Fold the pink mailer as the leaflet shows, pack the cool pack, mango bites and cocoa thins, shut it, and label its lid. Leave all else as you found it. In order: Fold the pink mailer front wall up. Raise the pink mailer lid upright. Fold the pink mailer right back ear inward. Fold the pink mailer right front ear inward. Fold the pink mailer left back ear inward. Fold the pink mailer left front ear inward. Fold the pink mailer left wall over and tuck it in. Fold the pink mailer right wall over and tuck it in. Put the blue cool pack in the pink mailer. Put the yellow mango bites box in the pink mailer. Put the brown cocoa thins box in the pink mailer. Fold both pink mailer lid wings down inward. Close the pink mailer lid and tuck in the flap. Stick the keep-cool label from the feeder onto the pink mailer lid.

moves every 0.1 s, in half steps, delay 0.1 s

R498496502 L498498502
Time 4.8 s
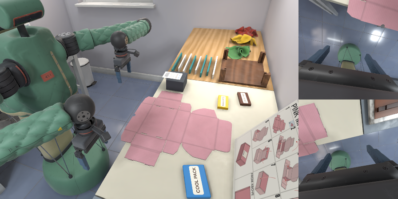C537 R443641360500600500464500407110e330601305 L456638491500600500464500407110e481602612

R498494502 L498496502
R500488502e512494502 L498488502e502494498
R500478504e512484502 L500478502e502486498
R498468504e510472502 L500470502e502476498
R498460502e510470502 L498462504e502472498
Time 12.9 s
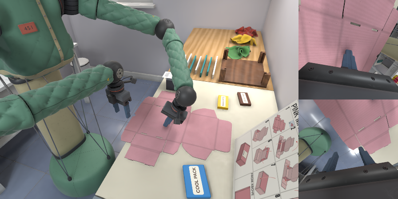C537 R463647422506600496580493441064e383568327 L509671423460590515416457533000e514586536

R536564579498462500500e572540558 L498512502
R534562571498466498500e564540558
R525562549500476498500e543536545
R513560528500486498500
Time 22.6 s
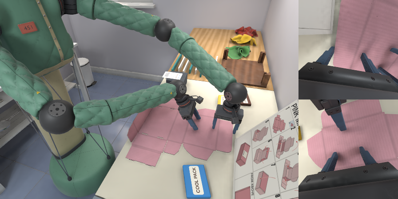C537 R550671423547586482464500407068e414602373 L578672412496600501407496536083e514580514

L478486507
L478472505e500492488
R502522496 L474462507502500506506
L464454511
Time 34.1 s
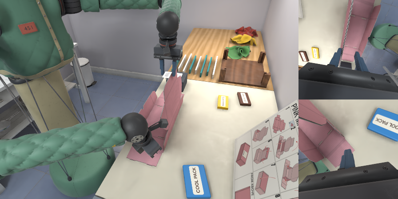C537 R498650370523591534569509428000e364586323 L514602437501600500407501536050e519549565

R561498520496442486500e587504544 L445530528478500509519e484526554
R551500523498452488500e577506542 L449578531468500515500e474552579
R535500517498466492500 L463592525462500517509e468560583
R518498507498480496500 L475580519466500515500
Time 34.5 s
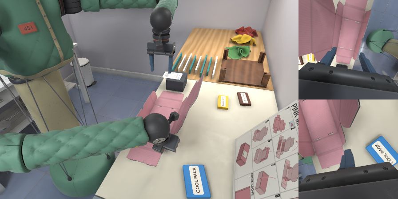C537 R509651374517590540590502456000e375586328 L506606442496599486407501536071e516553576

L480558513474500511500
L486530504
hold
L496498496
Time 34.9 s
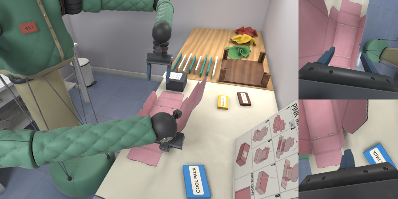C537 R512651375515590541593500464000e378586330 L502620445488594468407500536080e511560588

hold
hold
hold
hold
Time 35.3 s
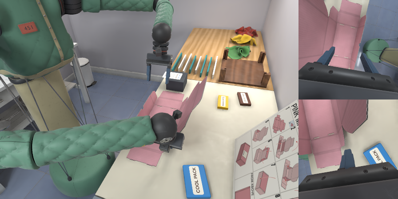C537 R512651375515590541593500464000e379586330 L502620444488594468407500536080e510560588

R494496500 L496496500
hold
hold
hold
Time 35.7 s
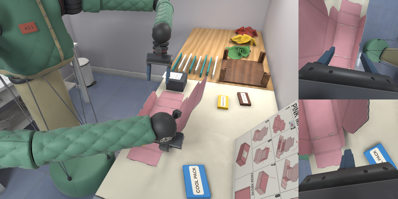C537 R511651375515590541593500464000e378586330 L502620445488594468407500536080e511560588

hold
L498518498
R498496500 L500542496
L502568494
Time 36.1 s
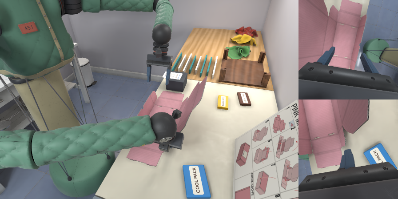C537 R511651375515590541593500464000e378586330 L502622444488594468407500536080e510560588

L506586492
L506600492e501542474
L506598492e501540474
L506596492e499544474
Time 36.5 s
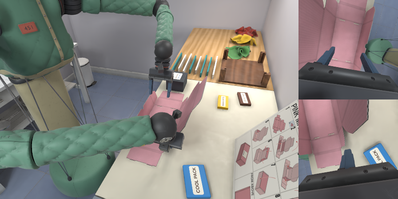C537 R511651375515590541593500464000e378586330 L504641443487594469407499536080e510567585

L504596492e499546470
L504594492e499544468
R498500500 L504592492e499542468
R504516506 L504574496
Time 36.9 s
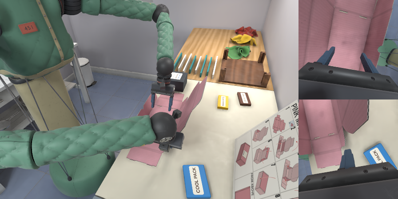C537 R511651375515590541593500464000e378586330 L505664441487594469407499536080e509577580

R512536516 L502548498
R519554525 L498530500
R519562529500500498500 L498518500
R491548532500500496500
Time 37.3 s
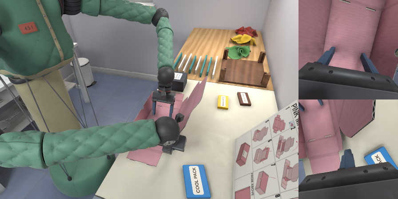C537 R515659379515590541593500464000e381589333 L506671441488594468407500536080e509580579

R459526533498502492500e476522495 L496510500500500500500
R443510530494506484500e445514474
R445502530489506474500e435514470
R451504531489508468500e433520476
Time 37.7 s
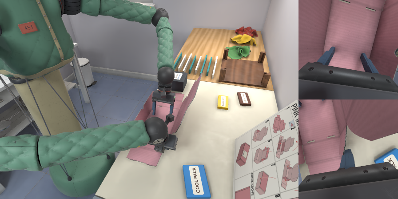C537 R506665386526589536592489462000e372594330 L506671441488594468407500536080e509581579

R457504537487508464500
R465504545487506470500
R472504557485506478500
R484506566484504494500
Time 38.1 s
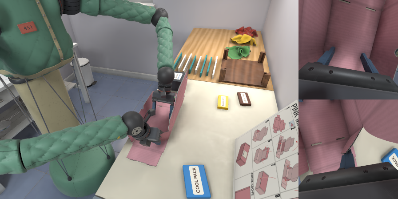C537 R499666395546585526585466460000e361598327 L506671441488594468407500536080e509581579

R494508574484504506500
R514510574482504513500
R532508569482502513500
R547504551482502513500
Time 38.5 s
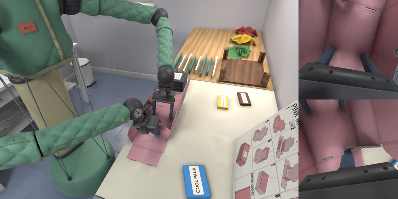C537 R500668408542589515586466461000e369600332 L506671441488594468407500536080e509581579

R555500534484502512500
R549498519488502508500
R534496511492502504500
R498486506496500502500
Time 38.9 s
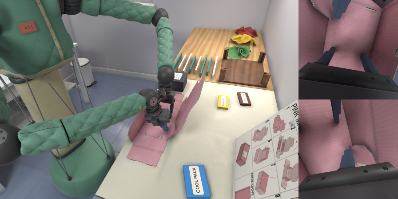C537 R511669414535593506588469463000e386599342 L506671441488594468407500536080e509581578

R462476509e494490488
R426464512e469488469
R408454511500500502500
R402442487500500504500
